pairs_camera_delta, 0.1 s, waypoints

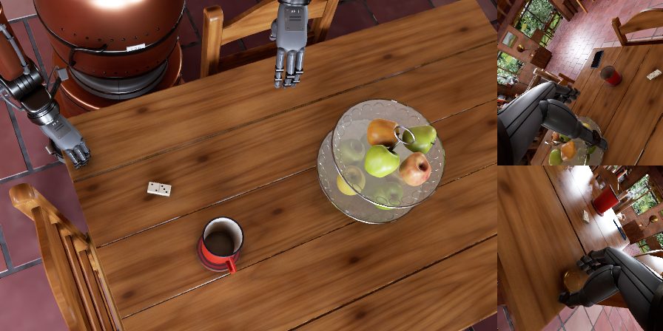R -389 -39 1228, -16 37 92, 72 67 -15, 56, tips 13 5 104, 17 73 106, 4 74 105, -11 74 102. L 51 -193 997, -16 37 92, -12 -93 35, 81, tips 13 10 103, 18 -89 104, 3 -89 105, -11 -90 102. Camera 1976, 16 -37 -92

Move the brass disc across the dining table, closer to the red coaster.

R: position x=+0 y=-1 z=+0 rotation rx=+0.2 ry=+0.4 rz=+0.3 grip=-26 thumb thumb_x=+0 thumb_y=+14 thumb_z=+0 index index_x=+0 index_y=-13 index_z=+0 middle middle_x=+0 middle_y=-14 middle_z=+0 ring ring_x=+0 ring_y=-15 ring_z=+0 | L: position x=+0 y=+0 z=+0
